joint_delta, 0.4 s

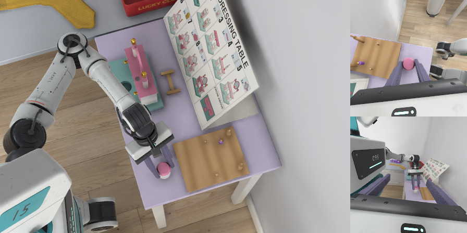R joints 23 30 11 131 -63 88 -25, 308 -92 1054, -4 99 -17, 100 4 -1, 128. L joints 58 62 -56 130 -98 79 1, 391 164 834, 19 -36 -91, -88 -47 0, 42. Torso joints 252. Base. Camera 379 -181 2350, 5 31 -95, 99 -16 0

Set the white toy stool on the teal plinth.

R500500500501500500500500 L530504513512531548535490 B500500500
